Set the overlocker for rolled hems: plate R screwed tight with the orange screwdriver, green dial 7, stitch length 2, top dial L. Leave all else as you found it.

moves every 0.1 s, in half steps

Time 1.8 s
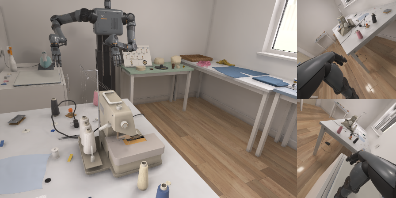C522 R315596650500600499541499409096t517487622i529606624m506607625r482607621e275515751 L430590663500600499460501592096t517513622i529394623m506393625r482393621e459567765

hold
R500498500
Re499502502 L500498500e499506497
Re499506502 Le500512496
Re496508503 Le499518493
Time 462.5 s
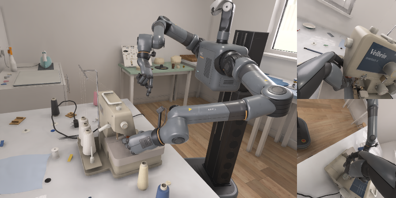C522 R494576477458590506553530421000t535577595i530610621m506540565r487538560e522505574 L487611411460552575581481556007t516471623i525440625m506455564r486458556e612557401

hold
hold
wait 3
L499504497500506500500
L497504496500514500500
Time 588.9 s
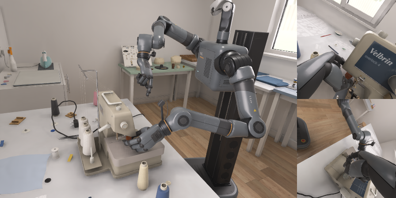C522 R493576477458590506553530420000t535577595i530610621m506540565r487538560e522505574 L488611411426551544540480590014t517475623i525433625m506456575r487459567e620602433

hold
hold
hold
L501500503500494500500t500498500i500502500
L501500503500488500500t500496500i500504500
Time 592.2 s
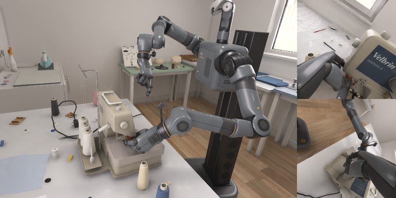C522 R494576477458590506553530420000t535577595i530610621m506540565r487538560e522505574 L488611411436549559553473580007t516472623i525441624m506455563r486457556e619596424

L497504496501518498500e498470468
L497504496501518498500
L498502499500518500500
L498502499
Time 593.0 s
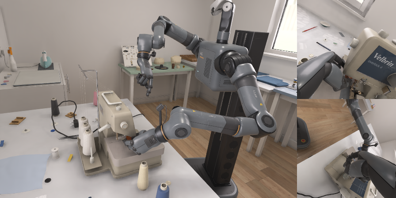C522 R493576477458590506553530420000t535577595i530610621m506540565r487538560e522505574 L487611410445549568564472572007t515472623i525441624m506455563r486457556e618590418

L498504499501508498500
L499504497501516498500
L497504496500520500500
L496504498500520500500e485480481
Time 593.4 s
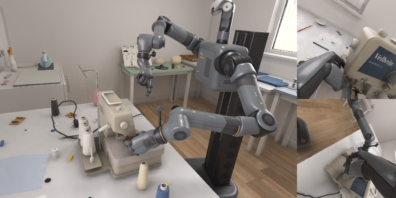C522 R494576477458590506553530420000t535577595i530610621m506540565r487538560e522505574 L487611410452549573570472566007t516472623i525441624m506455563r486457556e616587415

L496504498498520499500
L498502499498518499500
L498502499500512500500
hold
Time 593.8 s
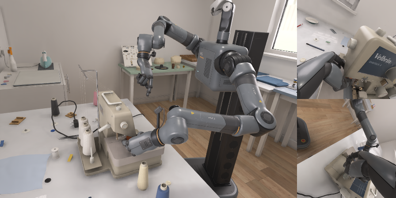C522 R493576476458590506553530420000t535577595i530610621m506540565r487538560e522505574 L487611410461549578577472557007t516472623i525441624m506455563r486457556e613585413

hold
hold
hold
L499498502
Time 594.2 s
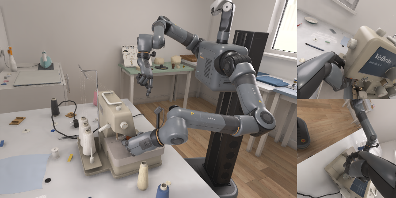C522 R493576476458590506553530420000t535577595i530610621m506540565r487538560e522505574 L487611410461549578578472556007t515472623i525441624m506455563r486457556e612585413

L501494503
L500492500t506479493i498520491
L502490501500498500500t506486497i499513495
L509492500500486500500t506489498i499510497
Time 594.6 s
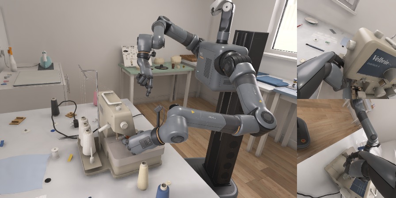C522 R493576476458590506553530420000t535577595i530610621m506540565r487538560e522505574 L487609410460549577577472558008t516472623i525441625m506455563r486457556e613584412

L517496497500474500500
L521498497500470500500t503489497i499511496
L524498496500468500500
L524500496500468500500
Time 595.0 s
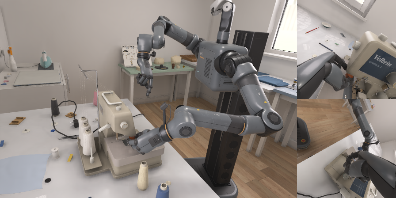C522 R493576476458590506553530420000t535577595i530610621m506540565r487538560e522505574 L491609409445549568564472572008t518472624i525440625m506455563r486457556e622586415

L524500496500468500500t502488497i499513495
L526498497500468500500t502485496i499515494
L527498495500468500500t502483495i498517493
L527500495500468500500t503480494i499519492
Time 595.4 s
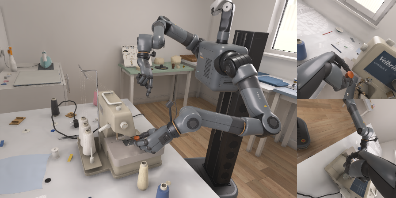C522 R493576476458590506553530420000t535577595i530610621m506540565r487538560e522505574 L497609407429549551542472586007t517472623i525441625m506455563r486457556e628594424

L524500496500470500500t503478493i498521490
L516500499500482500500t504476492i498523489
Lt505476492
Lt506479493i499520491
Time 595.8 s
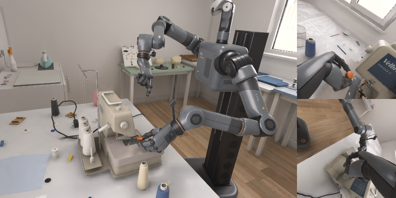C522 R493576477458590506553530420000t535577595i530610621m506540565r487538560e522505574 L499608406424549543532472590007t515471623i525441624m506455563r486457556e630598431

L498500499500500500500t506487497i499513495
Lt505490498i499511496
Li499511496
Lt503489497
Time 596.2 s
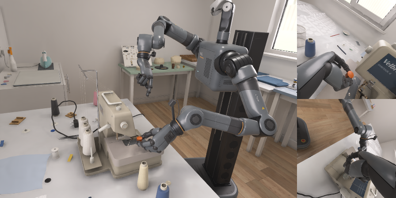C522 R493576476458590506553530420000t535577595i530610621m506540565r487538560e522505574 L499608406424549543532472590008t517472624i525441625m506455563r486457556e630599431

hold
L497502501
L480504508496504505500
L464506514490506506500
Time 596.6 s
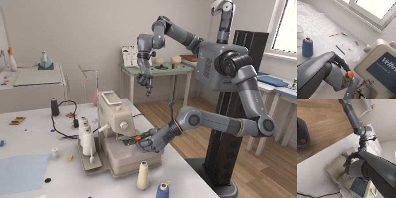C522 R494576476458590506553530420000t535577595i530610621m506540565r487538560e522505574 L496609407424549543535474590008t517472623i525441625m506455563r486457556e628599431

L459506516494506504500
L462502515497506501500e470500488
L471500510499506502500
L479500507500504500500
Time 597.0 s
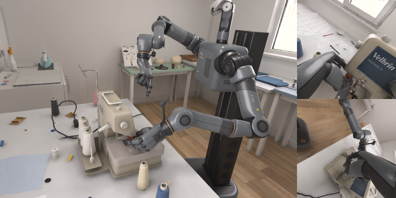C522 R493576476458590506553530420000t535577595i530610621m506540565r487538560e522505574 L489610410425549545539477589008t517472623i525441625m506455563r486457556e622600430

L488500506500504500500
L494500504t501489497
L497502501
L500504500
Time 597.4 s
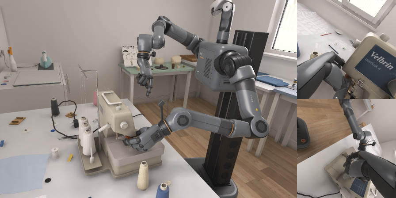C522 R493576476458590506553530420000t535577595i530610621m506540565r487538560e522505574 L487610411426549546540477589008t516472623i525441625m506455563r486457556e620600429

hold
hold
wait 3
L499500502
L499502502
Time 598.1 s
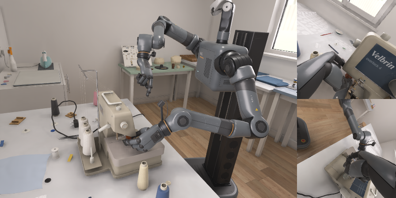C522 R493576476458590506553530420000t535577595i530610621m506540565r487538560e522505574 L488610411426549546540477589008t516472623i525441625m506455563r486457556e621600429

hold
L500502500
hold
L500504500
hold
Lt502487497i499512496
Lt503485496i499514494
Lt503483495i499517493
Lt503480494i499519492
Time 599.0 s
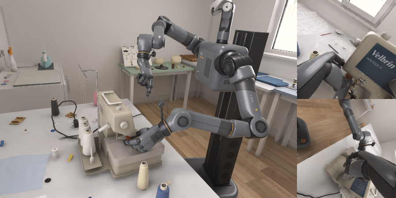C522 R493576476458590506553530420000t535577595i530610621m506540565r487538560e522505574 L487611411426549546540477589008t517472623i525441624m506455563r486457556e620600429

Lt503478493i498520491
Lt503475492i498522490
Lt504476492
hold
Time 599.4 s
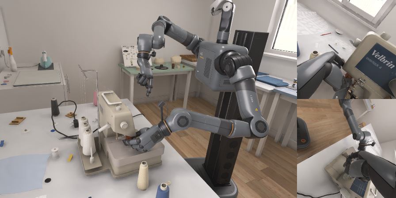C522 R494576477458590506553530420000t535577595i530610621m506540565r487538560e522505574 L487611411426549546540477589007t516472623i525441624m506455563r486457556e620600429

L502504501501494498500
L502502501501490498500
L500504500500498500500
L499504497500508500500
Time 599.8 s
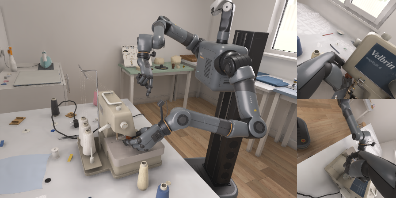C522 R493576477458590506553530420000t535577595i530610621m506540565r487538560e522505574 L488611411424549544537477590007t515471623i525441624m506455563r486457556e620602431

hold
hold
hold
hold
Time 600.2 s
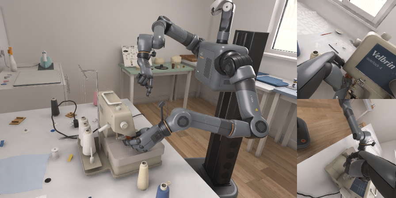C522 R494576477458590506553530420000t535577595i530610621m506540565r487538560e522505574 L488611411426548546540477589007t516471623i525441624m506455563r486457556e620600429

hold
hold
L500504500500494500500
L500504500500490500500
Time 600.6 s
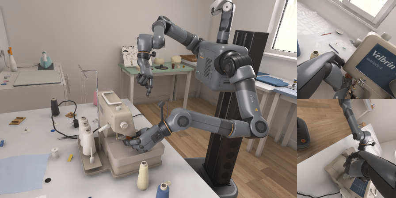C522 R494576476458590506553530420000t535577595i530610621m506540565r487538560e522505574 L488611411425548545539477589007t516471623i525441624m506455563r486457556e620601430

L500504500498498499500
L499502497498508499500
hold
hold
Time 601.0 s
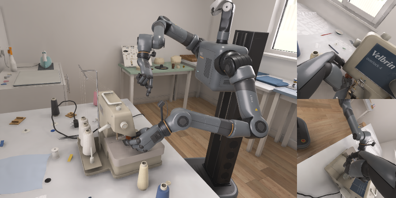C522 R493576476458590506553530420000t535577595i530610621m506540565r487538560e522505574 L487611410426549546540477589007t516471623i525441624m506455563r486457556e620600430

hold
hold
hold
hold
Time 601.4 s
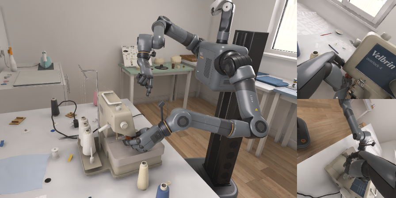C522 R493576477458590506553530420000t535577595i530610621m506540565r487538560e522505574 L487611410426549546540477589007t515471623i525441624m506455563r486457556e620600430

L502504501501490498500
L503502504501482498500
hold
L499502502500500500500
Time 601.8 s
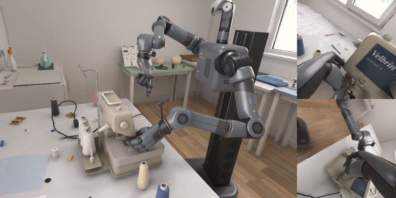C522 R493576477458590506553530420000t535577595i530610621m506540565r487538560e522505574 L488611411423549540533477592007t515471623i525441624m506455563r486457556e619603434

hold
hold
Lt506476492i498523489
hold
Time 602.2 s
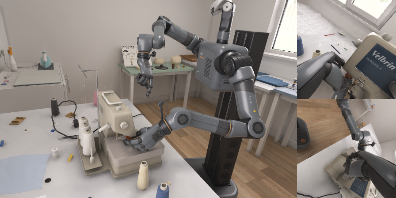C522 R494576476458590506553530420000t535577595i530610621m506540565r487538560e522505574 L488611411423549542534477591007t515471623i525441624m506455563r486457556e620603433

hold
hold
L500502500500496500500
L499502502500494500500
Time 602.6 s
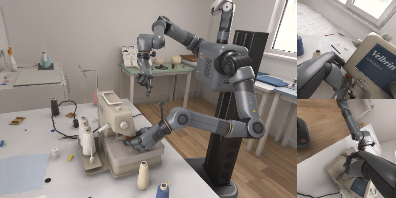C522 R494576476458590506553530420000t535577595i530610621m506540565r487538560e522505574 L488611411423549541533477591007t515471623i525441624m506455563r486457556e620603433

L499502502500498500500
L500502500500504500500
hold
L500502500500502500500
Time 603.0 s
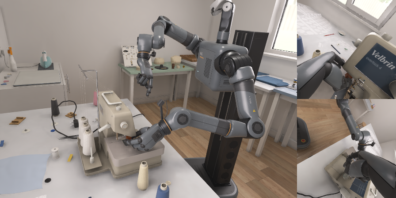C522 R493576476458590506553530420000t535577595i530610621m506540565r487538560e522505574 L488611411423549541534477591007t516471623i525441624m506455563r486457556e620603433

L500502500
hold
hold
hold
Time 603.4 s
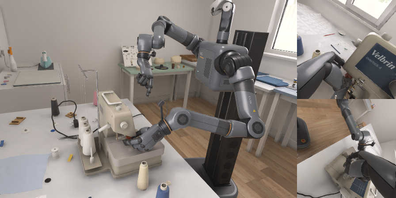C522 R493576477458590506553530420000t535577595i530610621m506540565r487538560e522505574 L488611411423549541534477591007t516471623i525441624m506455563r486457556e620603433

L500502500500496500500
L499502502500494500500
L499502502501498498500
L500502500501504498500
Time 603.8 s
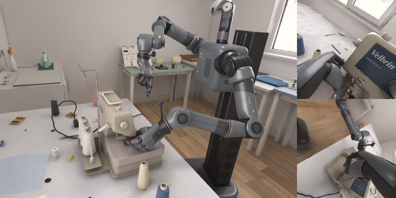C522 R493576477458590506553530420000t535577595i530610621m506540565r487538560e522505574 L488611411423549540533476591007t516471623i525441624m506455563r486457556e619604434

Lt506476492
L500502500500502500500
L500502500
hold
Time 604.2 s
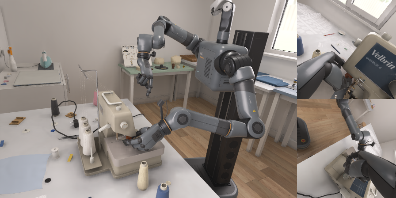C522 R493576476458590506553530420000t535577595i530610621m506540565r487538560e522505574 L488611411423549542534477591007t516471623i525441624m506455563r486457556e620603433

hold
L500502500500498500500
L500502500500496500500
L499502502500502500500
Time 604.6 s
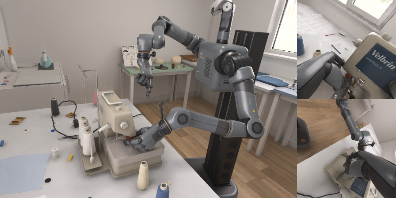C522 R493576477458590506553530420000t535577595i530610621m506540565r487538560e522505574 L488611411423549541533477591007t516471623i525441624m506455563r486457556e619604434

L497502501500508500500
Le504486482
hold
L500502500500502500500
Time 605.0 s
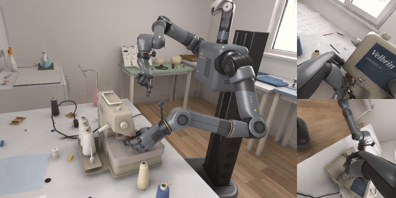C522 R494576476458590506553530420000t535577595i530610621m506540565r487538560e522505574 L488611411424549543537477590007t516471623i525441624m506455563r486457556e620601431

hold
L500502500
hold
hold
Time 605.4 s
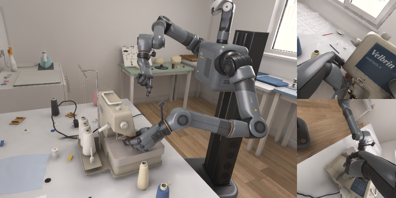C522 R493576476458590506553530420000t535577595i530610621m506540565r487538560e522505574 L488611411424549544537477590007t516471623i525441624m506455563r486457556e620601431

L501502503500494500500
L501502503500490500500
L499502502500496500500
L499502502501506498500
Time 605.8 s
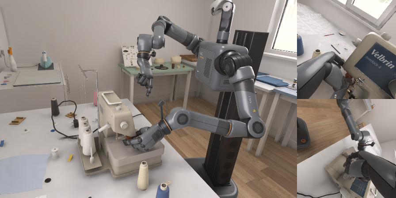C522 R493576477458590506553530420000t535577595i530610621m506540565r487538560e522505574 L488611411423549541535477591007t516471623i525441624m506455563r486457556e620603433

L500502500
L500502500500504500500
hold
hold
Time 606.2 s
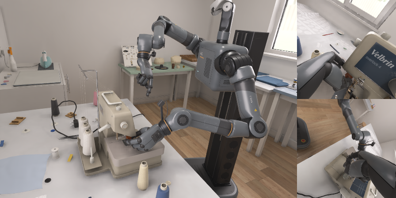C522 R493576476458590506553530420000t535577595i530610621m506540565r487538560e522505574 L488611411424549544537477590007t516471623i525441624m506455563r486457556e620601431

hold
hold
L498502499500506500500
L498502499500512500500
